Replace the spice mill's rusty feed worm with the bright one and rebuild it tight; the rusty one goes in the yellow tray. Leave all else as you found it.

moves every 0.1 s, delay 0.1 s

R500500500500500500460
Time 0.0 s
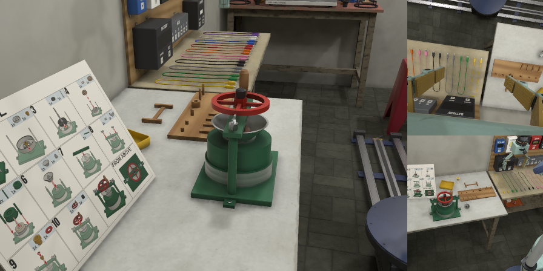C525 R524557632500600500478500402176e611397607

R500500494500498500460
R500500485500496500460
R500500470500492500500
R500501457500488500460
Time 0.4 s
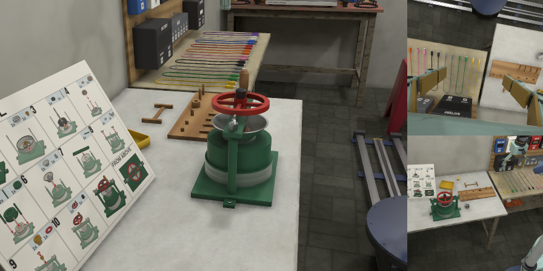C525 R523557628500600500482500402161e611397605

R501501447500485500460
R501501445500485500460
R501501445499485500460
R500501445499484500460
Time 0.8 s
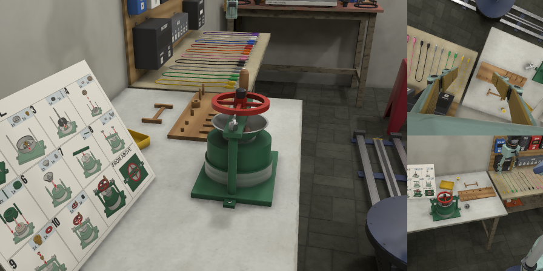C525 R524557603500600501506501400096e612395591

R500501445499484500460
R501501444499485500463
R501501444498485499500
R500501445498485499500
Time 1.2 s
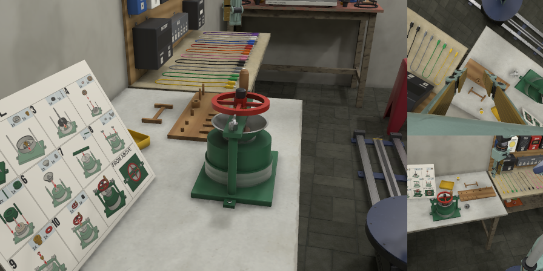C525 R524558583500600502526502403046e612394582

R500501445498485500500
R501502445498484500500
R501501445498484500500
R500502445498484500500
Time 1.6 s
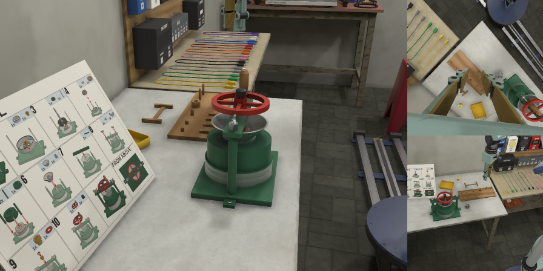C525 R523558557500600501549501413045e611395567

R500501444498485500500
R500501445498485500500
R500501445499485500500
R500501445499484500500
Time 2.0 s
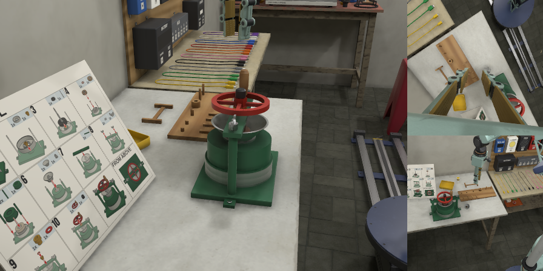C525 R523559534500600501567501426045e611397554

R500501444498484500500
R500502445498485500500
R500502445498485500500
R500501445498485500500
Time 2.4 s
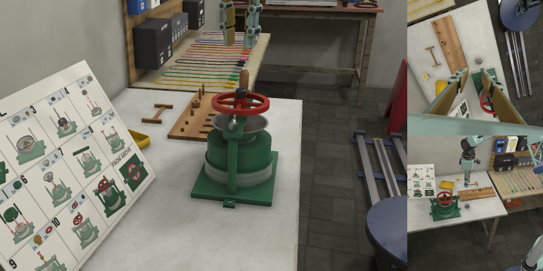C525 R523559514500600501581501441045e610400545

R500501445498484500500
R501502445498484500500
R501502445499485500500
R501501447499486500500
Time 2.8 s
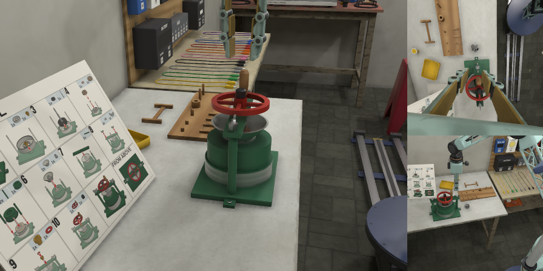C525 R523559491500600501592500461045e609405533

R500501455498487500500
R499501467498490500500
R499501479498494501500
R500501488498497501500
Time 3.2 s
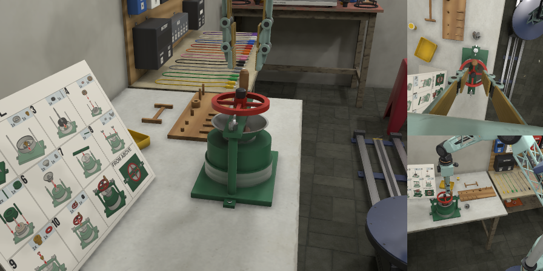C525 R523560473501600501597500477045e608410522

R500500495
hold
hold
hold
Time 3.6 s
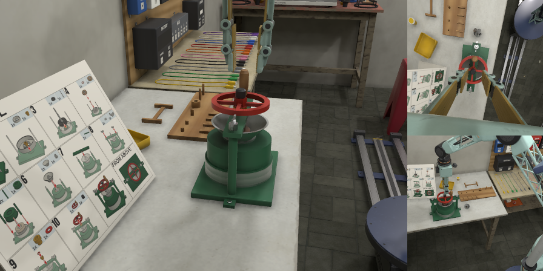C525 R523560471500600500598500478045e609410521

R496507498
R493515496
R493523496
R496524497
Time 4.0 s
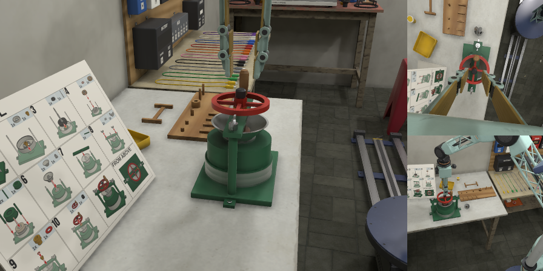C525 R521564470500600500598500478045e607412520

R499521499
R500517500
R500511500
R500507500
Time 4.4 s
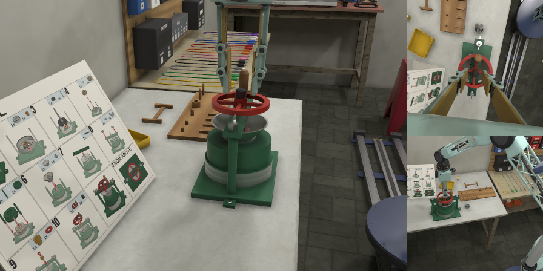C525 R521572470500600500598500478044e603417518

hold
hold
hold
R500500500500500500460
R500500500500500500460
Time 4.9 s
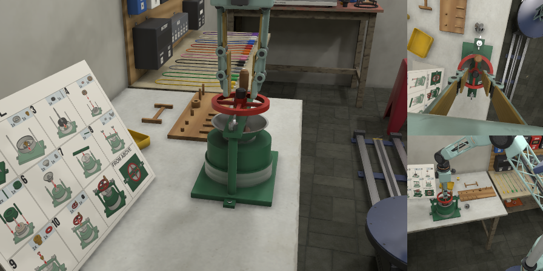C525 R521573470500600500598500478045e603418518

R500500500500500500460
R500500500500500500461
hold
hold
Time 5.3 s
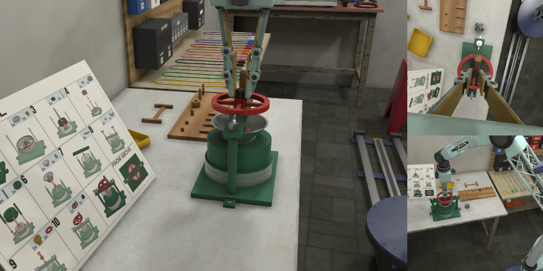C525 R521573470500600500598500478021e603418518

hold
hold
R500491500
R499482500
R499473500
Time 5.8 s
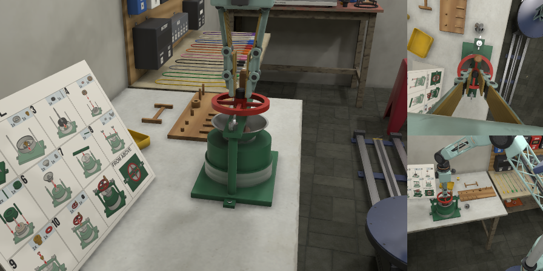C525 R521571470500600500598500478021e604416518

R496476501
R484486505
R470498509
R456511512
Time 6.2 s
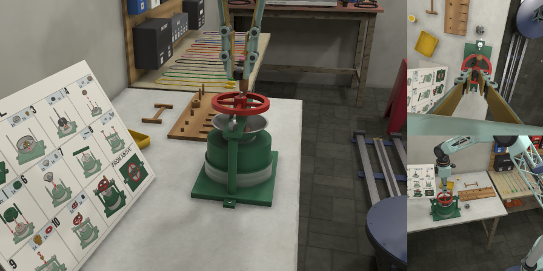C525 R517563471499600500598501478021e602416520

R451518513
R451527513
R456535512
R464543510
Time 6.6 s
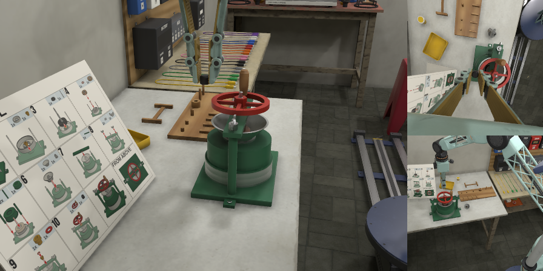C525 R500569476502600500598498478021e591428521

R471549508
R476553507
R479554506
R485554505
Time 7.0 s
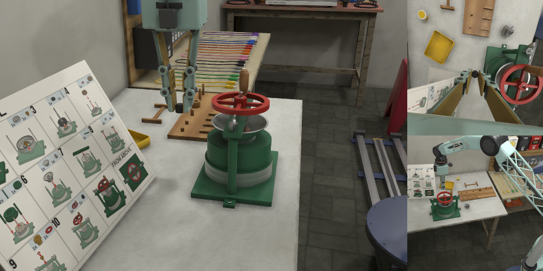C525 R487588479502600500598498478021e579445521

R490553503
R495549501
R499544500
R501534500
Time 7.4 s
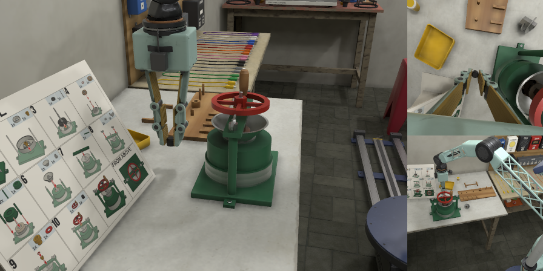C525 R482609481501600500598499478021e572459520

R501525500
R501514500
R500508500
R500503500
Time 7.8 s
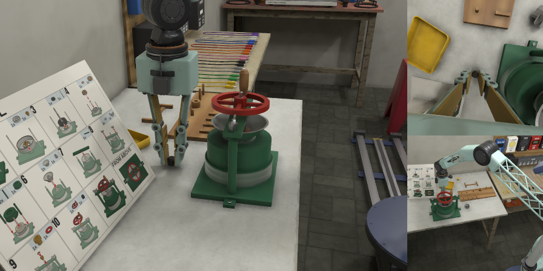C525 R482620481500600500598500478021e569465519

R500502499500500500523
hold
hold
hold
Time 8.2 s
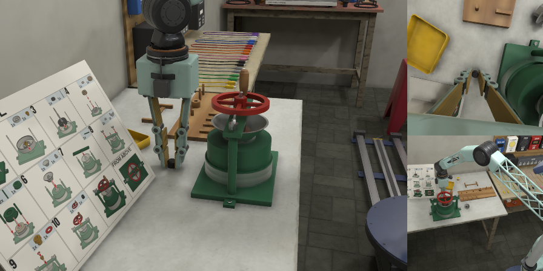C525 R482621481500600500598500478027e569466519

hold
hold
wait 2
R500492500
R500482500
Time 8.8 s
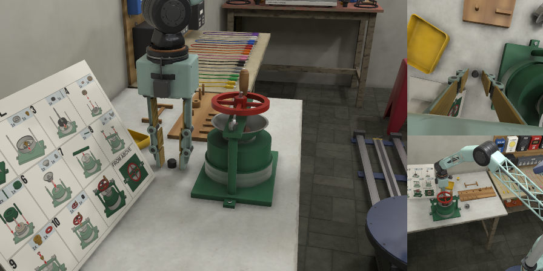C525 R482621481500600500598500478044e569466519

R500473500
R500470501
R500468501
R500463500
